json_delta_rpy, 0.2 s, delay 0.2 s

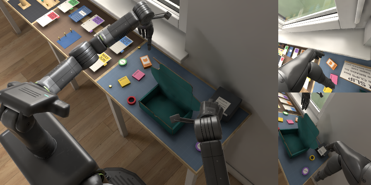R 465 -220 1086, 7 4 -100, 87 48 9, 96, tips 15 -11 123, 21 104 125, 4 105 125, -13 106 122, -28 104 103. L 651 253 1009, -23 -21 -95, -66 -68 31, 96, tips 15 11 123, 21 -104 125, 4 -105 125, -12 -105 122, -28 -104 103. Base. Camera 46 -438 2007, 31 44 -84, 72 -69 -9

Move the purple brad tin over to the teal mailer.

{"right": {"position": {"x": 1.4, "y": -2.1, "z": -42.9}, "rotation": {"roll": -0.4, "pitch": 1.2, "yaw": -6.5}, "grip": 0.85, "thumb": {"thumb_x": 0.1, "thumb_y": 4.7, "thumb_z": 0.0}, "index": {"index_x": 0.0, "index_y": -6.9, "index_z": 0.0}, "middle": {"middle_x": 0.1, "middle_y": -7.0, "middle_z": 0.1}, "ring": {"ring_x": 0.0, "ring_y": -3.9, "ring_z": 0.0}, "little": {"little_x": -0.1, "little_y": -2.6, "little_z": 1.5}}, "left": {"position": {"x": -3.8, "y": 5.6, "z": -16.8}, "rotation": {"roll": 1.1, "pitch": -3.2, "yaw": -11.4}, "grip": 0.85, "thumb": {"thumb_x": 0.1, "thumb_y": -4.7, "thumb_z": 0.0}, "index": {"index_x": 0.0, "index_y": 6.8, "index_z": 0.0}, "middle": {"middle_x": 0.0, "middle_y": 7.0, "middle_z": 0.1}, "ring": {"ring_x": 0.0, "ring_y": 4.1, "ring_z": 0.0}, "little": {"little_x": -0.1, "little_y": 2.6, "little_z": 1.5}}}
